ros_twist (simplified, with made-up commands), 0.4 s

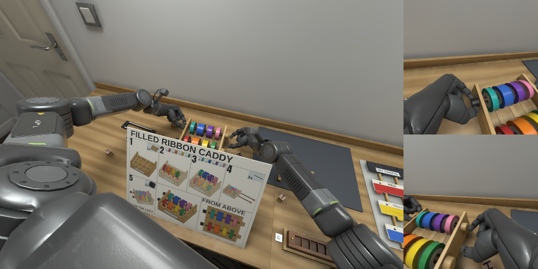R 524 189 59, -19 69 -70, 96 27 0, 22, tips 15 21 125, 15 72 125, 6 44 74, -10 40 66, -21 39 59. L 491 414 58, -2 -68 -74, -93 -25 26, 7, tips 16 -31 125, 15 -62 125, 7 -44 65, -10 -41 58, -21 -41 52. Base. Head 32 50. Camera 58 44 668, 54 34 -77, 53 -85 0

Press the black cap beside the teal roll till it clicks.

right_twist: {linear: {x: -0.003, y: -0.076, z: 0.105}, angular: {x: 0.00, y: 0.00, z: 0.02}}
right_gripper: {position: 0.021}
right_thumb: {thumb_x: 0.000, thumb_y: 0.000, thumb_z: 0.000}
right_index: {index_x: 0.000, index_y: 0.000, index_z: 0.000}
right_middle: {middle_x: 0.000, middle_y: 0.000, middle_z: 0.000}
right_ring: {ring_x: 0.000, ring_y: 0.000, ring_z: 0.000}
right_little: {little_x: 0.000, little_y: 0.000, little_z: 0.000}
left_twist: {linear: {x: 0.000, y: 0.000, z: 0.000}, angular: {x: 0.00, y: 0.00, z: 0.00}}
left_gripper: {position: 0.009}
left_thumb: {thumb_x: -0.001, thumb_y: 0.039, thumb_z: 0.010}
left_index: {index_x: -0.006, index_y: -0.035, index_z: 0.010}
left_middle: {middle_x: 0.000, middle_y: 0.000, middle_z: 0.004}
left_ring: {ring_x: 0.000, ring_y: 0.003, ring_z: 0.003}
left_little: {little_x: -0.001, little_y: 0.003, little_z: 0.003}
cmd_vel: {linear: {x: 0.000, y: 0.000}, angular: {z: 0.000}}
head: {pan: 0.00, tilt: 0.00}
